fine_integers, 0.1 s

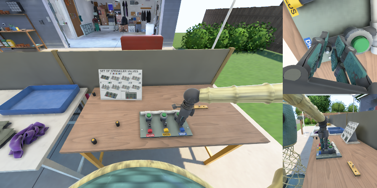R 517 -280 88, 0 0 -100, 85 -52 0, 18. Base. Head 0 41. Camera 135 -1 665, 76 -1 -65, -1 -100 0
51653,-28048,8831,-27403,-15338,-59,1805,0,0,0,-74,7133

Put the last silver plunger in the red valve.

52354,-28875,11117,-27403,-15343,-61,2310,6,0,4,-74,7132
